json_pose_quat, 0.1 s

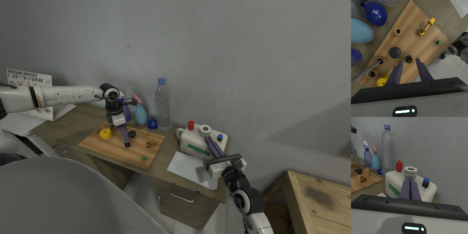R 530 147 144, 66 74 -15, 75 -67 0, 3. L 353 521 83, 0 0 -100, -43 -90 1, 46. Base. Head 36 40. Camera 138 49 594, 62 44 -64, 58 -81 0
{"right": {"position": [0.530, 0.147, 0.144], "rotation": [0.266, -0.692, -0.310, -0.595], "gripper": 0.003}, "left": {"position": [0.353, 0.521, 0.083], "rotation": [0.003, 0.975, -0.223, -0.001], "gripper": 0.046}, "base": [0.000, 0.000, 0.000], "head": [0.620, 0.699]}

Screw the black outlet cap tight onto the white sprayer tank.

{"right": {"position": [0.530, 0.146, 0.128], "rotation": [0.261, -0.704, -0.316, -0.580], "gripper": 0.007}, "left": {"position": [0.352, 0.525, 0.078], "rotation": [0.000, 0.979, -0.205, -0.002]}, "head": [0.618, 0.699]}
